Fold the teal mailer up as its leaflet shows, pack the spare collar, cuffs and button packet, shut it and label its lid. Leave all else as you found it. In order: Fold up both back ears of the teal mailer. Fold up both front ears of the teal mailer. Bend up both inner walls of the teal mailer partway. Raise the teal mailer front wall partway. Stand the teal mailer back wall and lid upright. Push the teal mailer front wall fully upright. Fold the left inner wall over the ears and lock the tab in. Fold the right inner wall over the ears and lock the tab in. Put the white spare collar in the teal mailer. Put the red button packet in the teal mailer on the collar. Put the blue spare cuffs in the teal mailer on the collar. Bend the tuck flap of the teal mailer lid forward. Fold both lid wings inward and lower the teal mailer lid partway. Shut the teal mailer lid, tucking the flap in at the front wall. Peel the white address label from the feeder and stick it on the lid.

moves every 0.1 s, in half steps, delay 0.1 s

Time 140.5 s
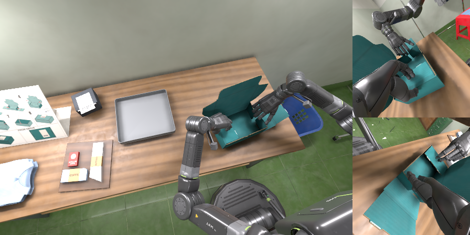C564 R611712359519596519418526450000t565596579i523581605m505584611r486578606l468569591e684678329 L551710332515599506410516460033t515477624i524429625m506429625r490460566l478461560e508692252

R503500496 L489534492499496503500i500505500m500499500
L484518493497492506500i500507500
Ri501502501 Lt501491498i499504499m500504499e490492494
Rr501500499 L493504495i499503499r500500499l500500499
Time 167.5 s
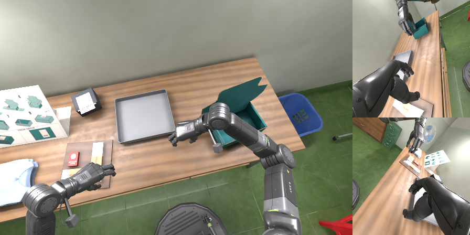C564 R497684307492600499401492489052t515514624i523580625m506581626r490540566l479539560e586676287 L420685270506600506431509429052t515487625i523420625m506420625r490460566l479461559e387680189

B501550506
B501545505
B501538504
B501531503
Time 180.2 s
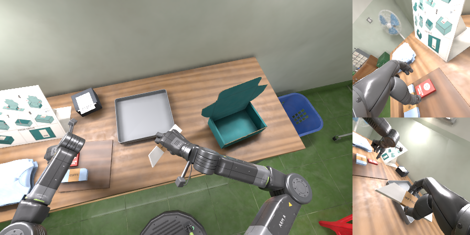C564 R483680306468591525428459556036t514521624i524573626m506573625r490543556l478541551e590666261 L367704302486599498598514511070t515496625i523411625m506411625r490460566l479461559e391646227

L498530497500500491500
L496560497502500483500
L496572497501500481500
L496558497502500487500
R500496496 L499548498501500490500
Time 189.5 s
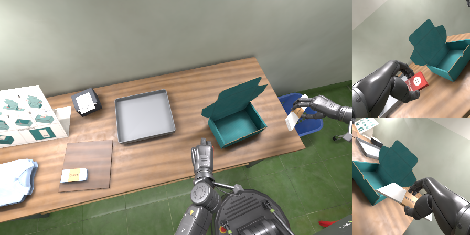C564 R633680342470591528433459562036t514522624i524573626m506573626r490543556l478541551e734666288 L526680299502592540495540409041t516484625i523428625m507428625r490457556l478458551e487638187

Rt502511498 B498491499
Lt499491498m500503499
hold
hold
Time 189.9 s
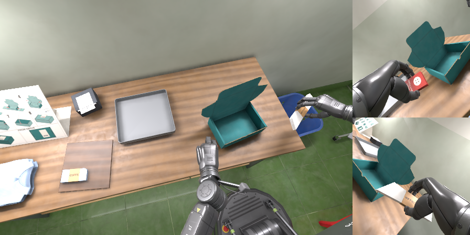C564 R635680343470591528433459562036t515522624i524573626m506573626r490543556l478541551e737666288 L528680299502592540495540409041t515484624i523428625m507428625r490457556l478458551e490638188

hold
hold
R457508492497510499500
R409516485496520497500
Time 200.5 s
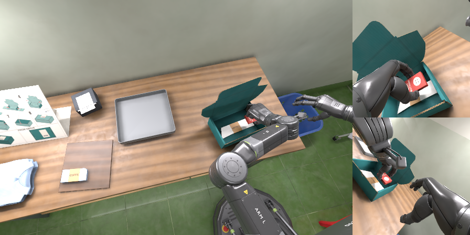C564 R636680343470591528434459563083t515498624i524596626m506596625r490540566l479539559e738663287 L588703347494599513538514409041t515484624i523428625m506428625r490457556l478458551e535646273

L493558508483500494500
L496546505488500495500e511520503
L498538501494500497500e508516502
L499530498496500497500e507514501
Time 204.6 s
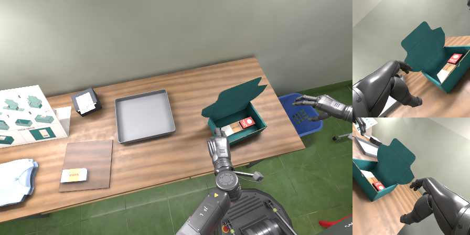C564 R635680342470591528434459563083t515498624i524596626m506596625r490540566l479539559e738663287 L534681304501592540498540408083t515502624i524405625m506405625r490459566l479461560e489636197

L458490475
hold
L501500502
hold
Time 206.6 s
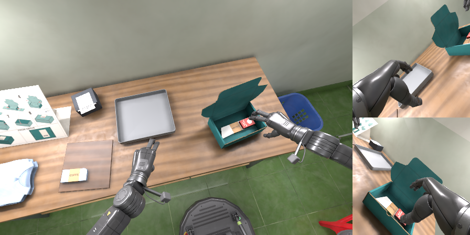C564 R579680324474591531442459570083t515498624i524596626m506596625r490540566l479539559e675663257 L468680295508591540484541410083t515502624i524405625m506405625r490459566l479461560e416637190

B506547489
B504539491
B503528493
B502518496
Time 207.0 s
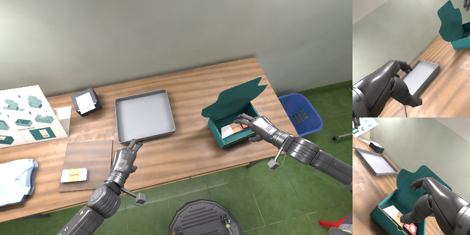C564 R565680321475591532443459572083t515498624i524596626m506596625r490540566l479539559e660663251 L454680295509591540482541410083t515502624i524405625m506405625r490459566l479461560e399637191

hold
hold
hold
hold
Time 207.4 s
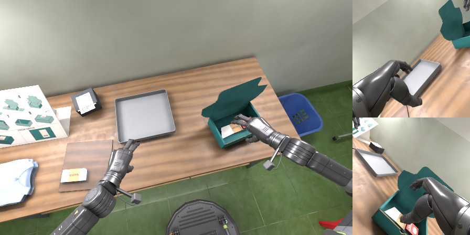C564 R565680321474591532444459572083t515498624i524596626m506596625r490540566l479539559e659663250 L454680295508591540481541411083t515502624i524405625m506405625r490459566l479461560e398637191

hold
hold
hold
hold
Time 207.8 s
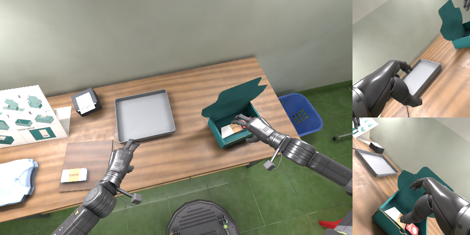C564 R565680321475591532444459572083t515498624i524596626m506596625r490540566l479539559e658663251 L453680295509591540481541411083t515502624i524405625m506405625r490459566l479461560e398637191

hold
L455502493497496499500
L408508488494490501500
L376510483494486501500
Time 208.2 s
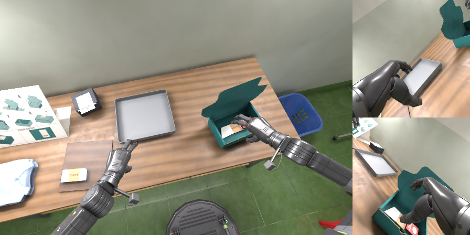C564 R565680321474591532444459572083t515498624i524596626m506596625r490540566l479539559e658663251 L445681294507592538484539409083t515502624i524405625m506405625r490459566l479461560e398638186

L380510483494488501500
L381508484493488499500
L382508486491488500500
L379510485492488502500
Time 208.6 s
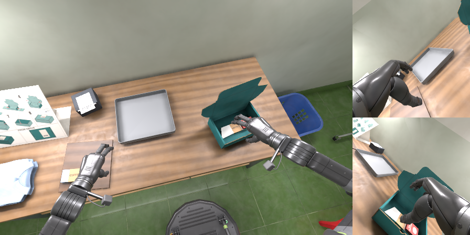C564 R565680320475591532444459572083t515498624i524596626m506596625r490540566l479539559e658663251 L421683290504594534492534406083t515502624i524405625m506405625r490459566l479461560e399641175

L378510484492488502500
L383510484492488502500
L381510484492488502500
L381510484492488502500
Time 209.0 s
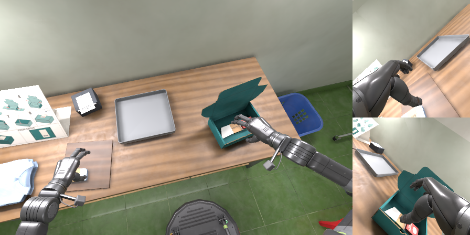C564 R565680320475591532444459572083t515498624i524596626m506596625r490540566l479539559e658663251 L397685286501596529500529404083t515502624i524405625m506405625r490459566l479461560e399642172

L385514487491488500500
L396532487489490501500
L414554491487492501500
L447582496482494501500
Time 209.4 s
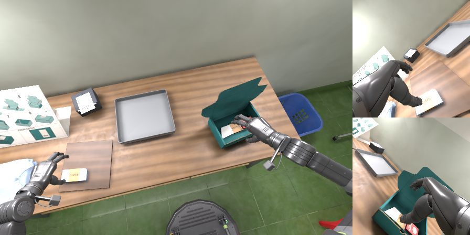C564 R565680320475591532444459572083t515498624i524596626m506596625r490540566l479539559e658663251 L376692283499597522506522403083t515502624i524405625m506405625r490459566l479461560e399641176

L478590501482496501500e494496542
L499566503e496496530
L503526501494500501500e498496513
L502502499498500501500e498498501
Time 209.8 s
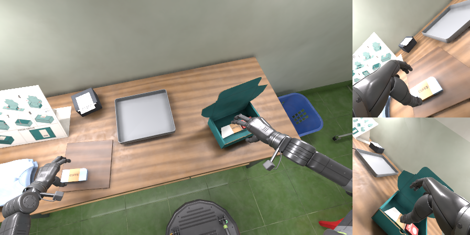C564 R564680321475591532444459572083t515498624i524596626m506596625r490540566l479539559e658663251 L373705283499599514508514401083t515502624i524405625m506405625r490459566l479461560e398640182

hold
hold
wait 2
L503498501
L505498504
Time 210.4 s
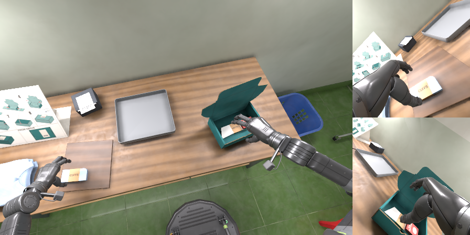C564 R565680321475591532444459572083t515498624i524596626m506596625r490540566l479539559e658663251 L373705283499599514508514401083t515502624i524405625m506405625r490459566l479461560e398640182

hold
hold
hold
L501530502491500500500
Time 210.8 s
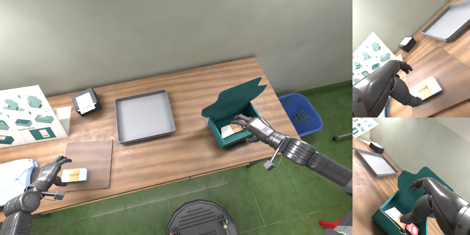C564 R565680321475591532444459572083t515498624i524596626m506596625r490540566l479539559e658663251 L373705284499599514508514401083t515502624i524405625m506405625r490459566l479461560e398640182

L501558502483500498500
L502570503481500499500
L502558503486500499500
L501548502491500500500
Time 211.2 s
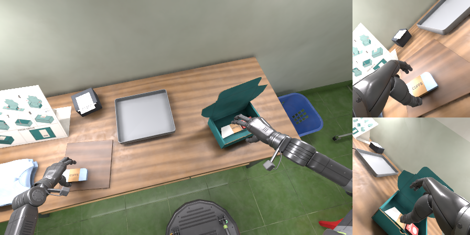C564 R565680321475591532444459572083t515498624i524596626m506596625r490540566l479539559e658663251 L373715284500600504508504400083t515502624i524404625m506405625r490459566l479461560e398641188

L500538500494500501500
L500522500
hold
L502498499500500500500
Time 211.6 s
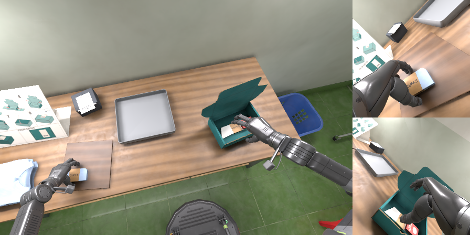C564 R565680321475591532444459572083t515498624i524596626m506596625r490540566l479539559e658663251 L373722284500600500508500400083t515502624i524404625m506405625r490459566l479461560e398642193

Lt500496500i500503500m500503500
Lt500494500i500505500m500505500
Lt500494500
Lt500494500i500505500m500505500
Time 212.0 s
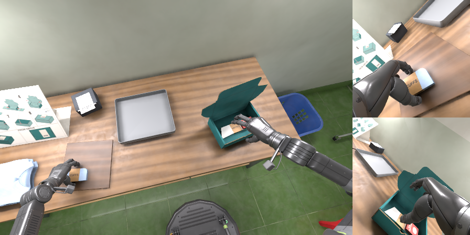C564 R565680321475591532444459572083t515498624i524596626m506596625r490540566l479539559e658663251 L373722284500600500508500400073t515497624i523409625m506409625r490459566l479461560e398642193

Lt500494500i500505500m500505500
Lt500494500i500505500m501505500
Lt500495500i500505500m501505500
Lt500495500i500505500m500505500
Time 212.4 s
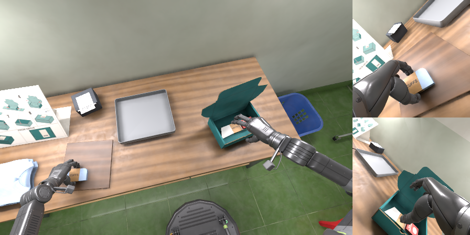C564 R565680321475591532444459572083t515498624i524596626m506596625r490540566l479539559e658663251 L373722284500600500508500400061t515491624i523415625m507415625r490459566l479461560e398642193

Lt500495500i500505500m500505500
Lt500496500i500505500m500505500
Lt500499500i500501500m500501500
Lt500495500i500501500m500501500r500500499l500500499
Lt501490499i500503499m500503499r500500497l500500497
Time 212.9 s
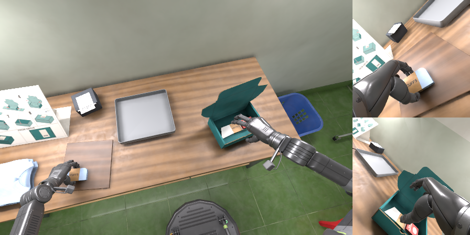C564 R565680321475591532444459572083t515498624i524596626m506596625r490540566l479539559e658663251 L373722284500600500508500400055t515488624i524418625m506418625r490460566l479461559e398642193

Lt501488499i500505500m500505499l501500497
Lr500500497
Lt500489499i499507500m500507499r500500497l501499497
Lt500489499
Lt500489499i499507499r500500497
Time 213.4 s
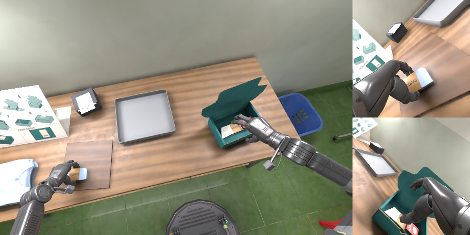C564 R565680321475591532444459572083t515498624i524596626m506596625r490540566l479539559e658663251 L373722284500600500508500400050t515485624i523420626m507420625r490460561l479460555e398642193

Lr500500497l500500498
hold
L500488500t501489499i500505500r500499497l500500498e500490500
L500470500
L503446501504500500500
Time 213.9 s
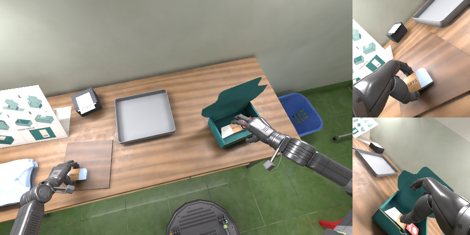C564 R565680321475591532444459572083t515498624i524596626m506596625r490540566l479539559e658663251 L373721284500600500508500400049t515485624i523421625m507421625r490459558l479460553e398641193

L503424496512500500500r500499498l500499499
L510410497519500501500
L522406499522502502500
L549420502519506501500r499499499l500499499
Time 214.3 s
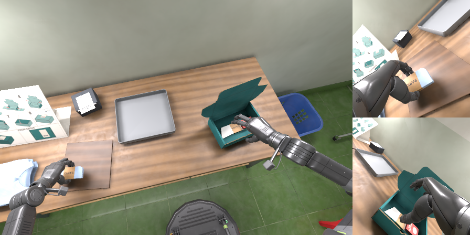C564 R565680321475591532444459572083t515498624i524596626m506596625r490540566l479539559e658663251 L374707284499600509507509401049t515485624i524421626m507421625r490458556l478459552e398640183

L579442506515508498500
L603460511512510498500
L611468513512510498500
L611472513512512500500
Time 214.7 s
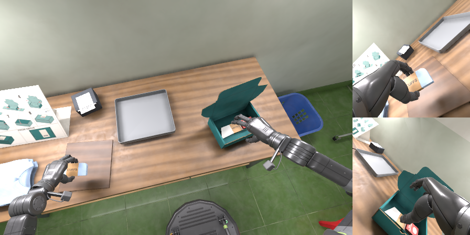C564 R565680320475591532444459572083t515498624i524596626m506596625r490540566l479539559e658663251 L390696286500598519502519402049t515485624i524421626m507421625r490458556l478458551e398641176

L611472513511512499500
L610474511511512499500
L613472512511510499500
L613472512511510499500
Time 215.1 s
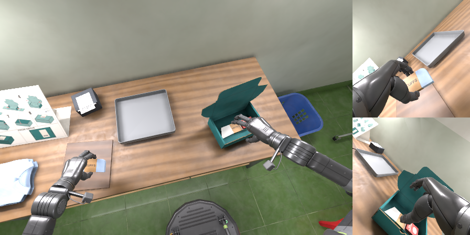C564 R565680321475591532444459572083t515498624i524596626m506596625r490540566l479539559e658663251 L412690288502596527495527404049t515485624i524421626m507421625r490458556l478458551e399641176

L611470513511512499500
L611474513511512499500
Re500502500 L611474513512512498500e497484539
L611472513512512498500
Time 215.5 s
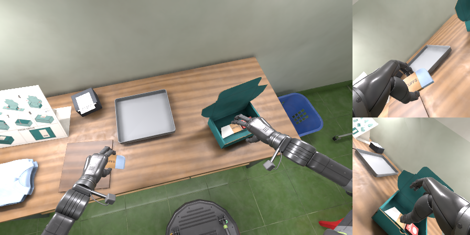C564 R565680321475591532444459572083t515498624i524596626m506596625r490540566l479539559e658663251 L434685292504594534487534407049t515485624i524421626m507421625r490458556l478458551e398639182

L608470512511510499500
L587480508508508498500
L546488504
L512496500
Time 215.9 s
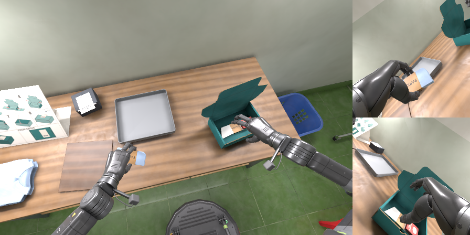C564 R565680321475591532444459572083t515498624i524596626m506596625r490540566l479539559e658663251 L453680294508591540482540410049t515485624i524421626m507421625r490458556l478458551e398637191

hold
hold
hold
hold
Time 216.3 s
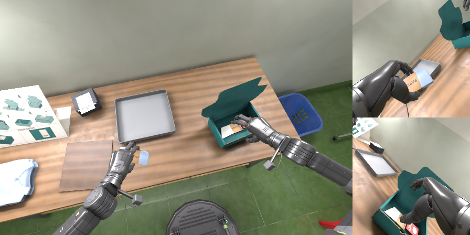C564 R565680321475591532444459572083t515498624i524596626m506596625r490540566l479539559e658663251 L453680294508591540482541410049t515485624i524421626m507421625r490458556l478458551e398637191

L498500501
hold
L497500499
hold
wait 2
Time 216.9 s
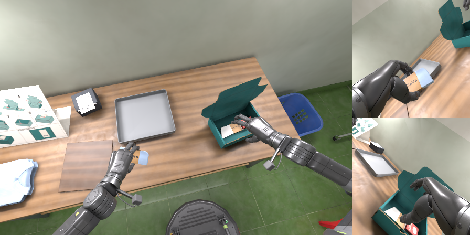C564 R565680321475591532444459572083t515498624i524596626m506596625r490540566l479539559e658663251 L453680294508591540482541410049t515485624i524421626m507421625r490458556l478458551e398637190

B500498501
B499491502
B499481505
B498470507
B498461510
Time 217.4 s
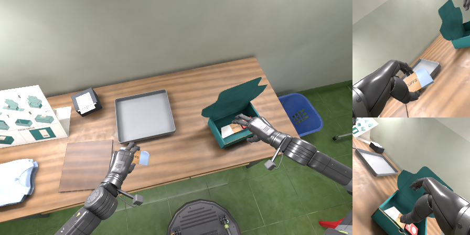C564 R567680321475591532443459571083t515498624i524596626m506596625r490540566l479539559e664663253 L456681294508591540483541410049t515485624i524421626m507421625r490458556l478458551e404637190

B497452511
B497445514
B496440515
B496436516
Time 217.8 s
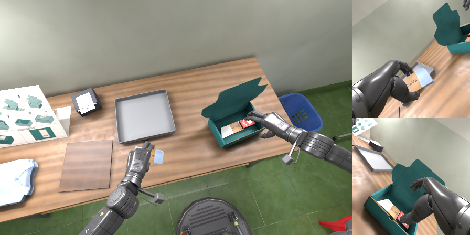C564 R582680326473591531441459570083t515498624i524596626m506596625r490540566l479539559e678663259 L471680295507591540485541410049t515485624i524421626m507421625r490458556l478458551e420637190

B496434516
B496433517
B496432517
B496434517
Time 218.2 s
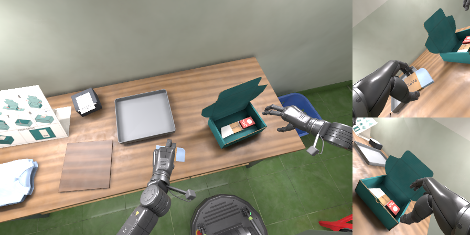C564 R605680333472591530437459566083t515498624i524596626m506596625r490540566l479539559e707663274 L496680297504591541490541409049t515485624i524421626m507421625r490458556l478458551e454637189

B496437516
B497443514
B497450512
L496500500 B498458510
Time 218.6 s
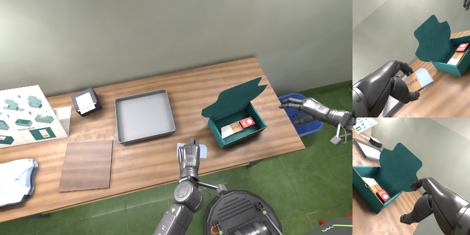C564 R622680340470591528435459564083t515498624i524596626m506596625r490540566l479539559e723663283 L515680299503591541494541409049t515485624i524421626m507421625r490458556l478458551e473637189

B498466509
B498476506
B499488503
hold
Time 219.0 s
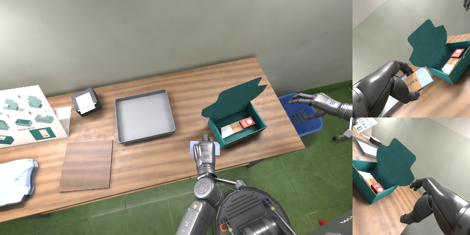C564 R633680345470591528433459562083t515498624i524596626m506596625r490540566l479539559e735663291 L527680302501591541496541409049t515485624i524421626m507421625r490458556l478458551e488637190

hold
hold
hold
hold
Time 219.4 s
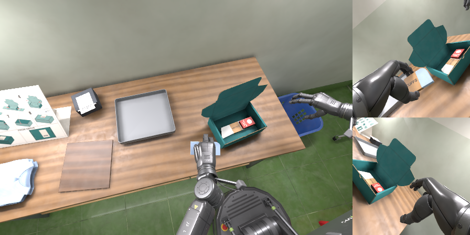C564 R632680345470591528433459562083t515498624i524596626m506596625r490540566l479539559e736663291 L526681302502591541496541409049t515485624i524421626m507421625r490458556l478458551e488637191

Lt502489498m499505499r500499500
hold
hold
hold
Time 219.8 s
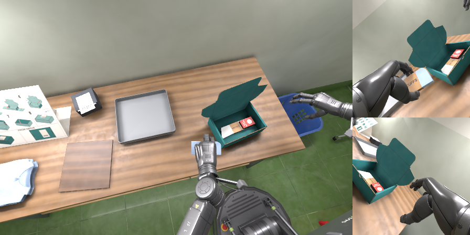C564 R633680345470591528433459562083t515498624i524596626m506596625r490540566l479539559e736663291 L527680302502591541496541409049t516484624i524421626m506421625r490457556l478458551e488637191

L533508523497490499500
L569514546495480498500
L594518562495474498500t500490499i500506499
L595518563496472500500e521490667
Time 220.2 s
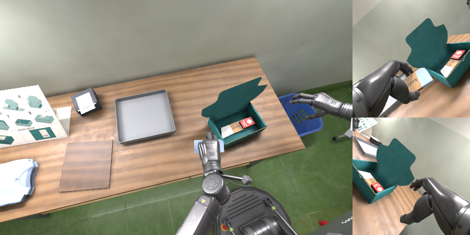C564 R633680345470591528433459562083t515498624i524596626m506596625r490540566l479539559e736663291 L535682307499592538504538408048t516484624i524420626m506421625r490457556l478458551e488635209

L593518560494472501500e538492669
L592518558493474499500e556496664
L591518556493474499500e571504655
L587520557495474498500e584506641
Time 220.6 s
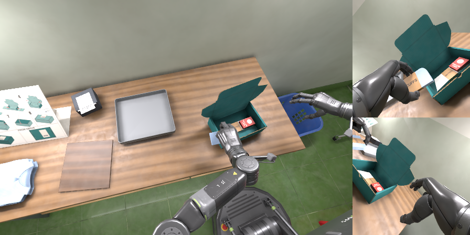C564 R633680346470591528433459562083t515498624i524596626m506596625r490540566l479539559e736663291 L553687319493594533521534408048t516484624i524421625m506421625r490457556l478458551e498635241

L576528561490476499500
L559538563486480496500
L524550560481488495500
L497556552479494491500
